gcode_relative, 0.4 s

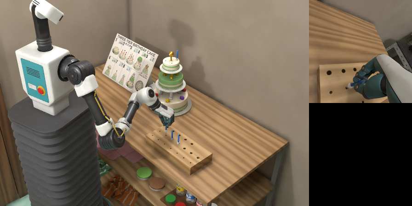R 355 -428 130, 0 0 -100, 56 -83 0, 0, tips 15 39 125, 24 52 126, 6 52 125, -9 40 62, -21 39 56. Base. Camera -1126 -1283 1443, 70 44 -57, 53 -85 0

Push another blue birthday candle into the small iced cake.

G91 G1 X39.7 Y18.8 Z74.0
M100 (ring) -0.5 0.7 -1.1
M100 (little) -0.5 1.0 -1.4
